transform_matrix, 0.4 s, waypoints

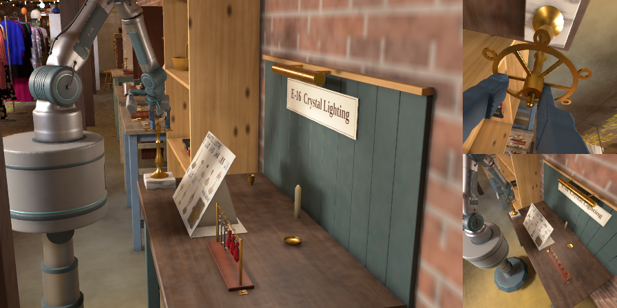R 475 318 259, 16 50 -85, -94 34 2, 42. Base. Camera -264 -1781 681, 45 86 -24, 89 -46 0
matrix: -0.293 -0.942 0.164 0.475 -0.797 0.335 0.503 0.318 -0.529 0.016 -0.849 0.259; gripper: 0.042
base: 0.000 0.000 0.000

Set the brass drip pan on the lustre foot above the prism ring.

matrix: -0.296 -0.941 0.165 0.472 -0.796 0.339 0.501 0.303 -0.528 0.017 -0.849 0.291
